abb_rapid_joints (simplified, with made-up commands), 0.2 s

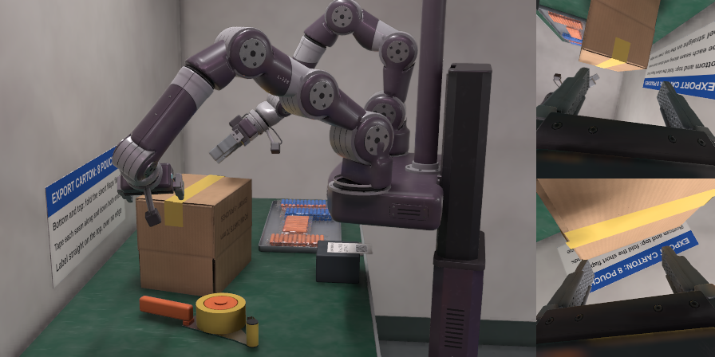R joints -4 -10 57 105 -46 -28 46, 484 -82 303, 69 39 -61, -28 92 27, 94. L joints 44 53 -6 90 -129 -83 40, 460 336 305, 26 -82 -51, 95 32 -4, 94. Torso joints 758. Base. Camera -153 1560 658, 28 -93 -23, -96 -29 0
T_ROB_R: MoveAbsJ [-4.0,-10.2,57.1,104.5,-45.9,-28.4,46.2], v10, fine, tool0;
T_ROB_R: g_MoveTo 93.9;
T_ROB_L: MoveAbsJ [43.8,53.3,-5.6,90.2,-129.2,-83.1,40.0], v10, fine, tool0;
T_ROB_L: g_MoveTo 94.0;
Set_torso [758.4];
Set_base [0.0,0.0,0.0];

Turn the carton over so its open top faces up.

T_ROB_R: MoveAbsJ [14.7,-2.0,59.3,99.3,-67.3,-50.9,37.2], v400, fine, tool0;
T_ROB_R: g_MoveTo 93.8;
T_ROB_L: MoveAbsJ [40.3,59.4,-3.9,86.8,-126.9,-84.2,35.4], v300, fine, tool0;
Set_base [0.1,0.1,0.0];
